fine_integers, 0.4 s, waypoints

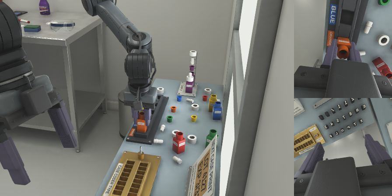R 380 -274 272, 34 0 -94, 0 -100 0, 94. L 284 199 61, -6 19 -98, 96 27 0, 27. Base. Camera 713 -544 586, -43 78 -46, 87 49 1
37963,-27423,27180,30896,-23,5463,9400,28430,19908,6088,-17997,-23708,-1776,2662,0,0,0

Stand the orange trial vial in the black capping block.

37940,-27440,27218,30893,-21,5461,9400,28405,19910,4670,-18018,-23725,-1783,2151,-1,-8,1
